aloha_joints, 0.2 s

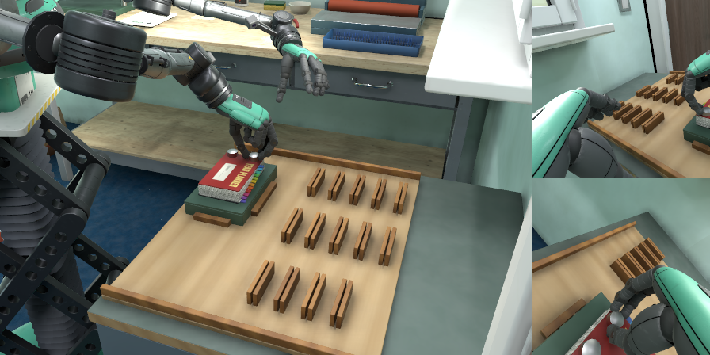R joints 86 33 -109 111 35 -72 99, 469 -50 83, 4 0 -100, 100 -7 4, 14, tips 16 33 124, 24 62 125, 6 62 125, -10 43 56, -22 42 51. L joints 62 39 -67 57 141 -60 -63, 573 129 137, -14 -61 -78, -55 71 -45, 96, tips 15 12 123, 21 -106 124, 4 -106 125, -13 -107 122, -28 -104 102. Torso joints 324. Base. Camera 446 -974 580, 5 86 -52, 100 -6 0
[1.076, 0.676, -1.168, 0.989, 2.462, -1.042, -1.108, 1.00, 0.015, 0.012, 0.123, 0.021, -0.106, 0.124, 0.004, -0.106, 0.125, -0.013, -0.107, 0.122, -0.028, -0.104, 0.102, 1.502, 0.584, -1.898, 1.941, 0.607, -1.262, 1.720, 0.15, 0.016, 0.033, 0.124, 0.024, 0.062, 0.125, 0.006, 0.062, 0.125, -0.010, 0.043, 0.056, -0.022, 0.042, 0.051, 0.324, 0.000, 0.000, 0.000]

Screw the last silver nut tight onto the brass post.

[1.076, 0.676, -1.168, 0.987, 2.461, -1.043, -1.109, 1.00, 0.015, 0.012, 0.123, 0.021, -0.106, 0.124, 0.004, -0.106, 0.125, -0.013, -0.107, 0.122, -0.028, -0.104, 0.102, 1.438, 0.421, -1.816, 1.804, 0.710, -1.603, 2.045, 0.00, 0.017, 0.041, 0.122, 0.023, 0.058, 0.124, 0.006, 0.057, 0.124, -0.010, 0.042, 0.056, -0.021, 0.041, 0.051, 0.324, 0.000, 0.000, 0.000]
